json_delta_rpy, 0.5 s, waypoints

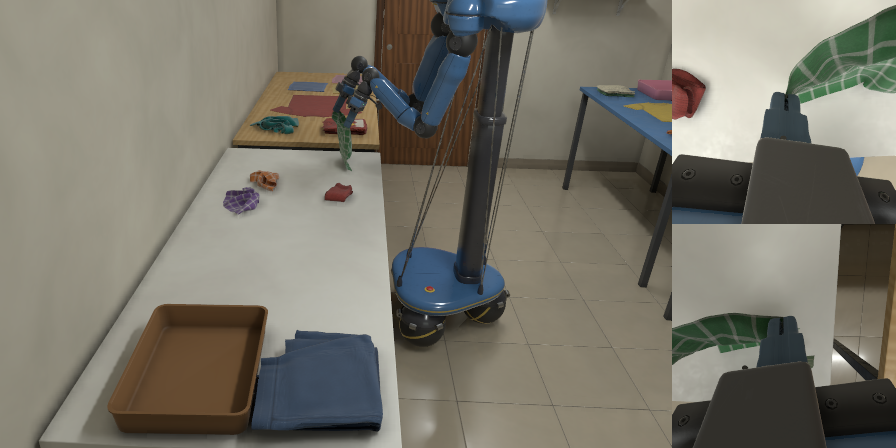R 542 -170 240, 44 5 -90, 16 -99 2, 2. L 490 -1 220, 41 5 -91, -31 -93 -19, 2. Base. Camera 515 2390 950, 1 -89 -45, -100 -2 2

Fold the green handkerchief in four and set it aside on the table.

{"right": {"position": {"x": -43.4, "y": 13.4, "z": 35.4}, "rotation": {"roll": 2.5, "pitch": -4.5, "yaw": -8.8}, "grip": 0.00}, "left": {"position": {"x": -17.0, "y": 21.5, "z": 41.9}, "rotation": {"roll": 2.9, "pitch": -6.1, "yaw": -9.4}, "grip": 0.01}}
